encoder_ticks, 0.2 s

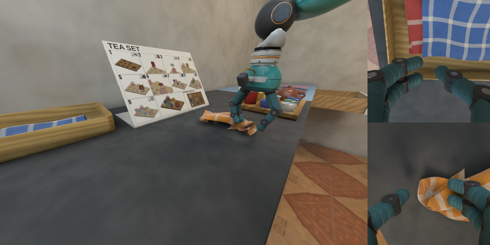R joints 104 127 -104 139 88 -63 40, 276 -424 841, 1 0 -100, 99 -13 1, 48, tips 0 -33 145, 12 31 146, -12 32 147. L joints 131 46 -113 60 -52 76 -59, 637 154 955, 0 -7 -100, 1 -100 7, 14, tips 0 16 145, 12 -15 147, -12 -15 146. Torso joints 410. Base. Head -43 23. Camera 167 -63 975, 67 -63 -39, -68 -73 0
3226,3494,863,3628,3053,1326,2505,48,0,-33,145,12,31,146,-12,32,147,3543,2575,758,2729,1462,2914,1381,14,0,16,145,12,-15,147,-12,-15,146,410,0,0,2048,1559,2308

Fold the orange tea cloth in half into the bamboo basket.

3224,3503,864,3619,3060,1326,2485,48,0,-34,145,12,32,146,-12,32,147,3543,2575,758,2729,1462,2914,1381,15,0,17,145,12,-16,147,-12,-15,146,410,0,0,2048,1559,2308
